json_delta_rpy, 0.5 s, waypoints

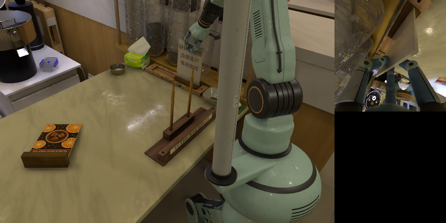R 549 -62 228, 40 13 -91, -43 90 -6, 0, tips 0 -10 146, 5 5 146, -6 5 146. Base. Camera -435 560 749, 69 -36 -63, -43 -90 3

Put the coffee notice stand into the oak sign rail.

{"arm": {"position": {"x": 0.1, "y": -0.1, "z": 0.1}, "rotation": {"roll": 0.1, "pitch": 0.0, "yaw": 0.0}, "grip": 0.08, "thumb": {"thumb_x": 0.0, "thumb_y": -6.7, "thumb_z": 0.6}, "index": {"index_x": 7.5, "index_y": 3.9, "index_z": 0.5}, "middle": {"middle_x": -6.9, "middle_y": 3.3, "middle_z": 0.5}}, "base": {"forward": -0.2, "left": 0.0, "turn_left": 0.0}}
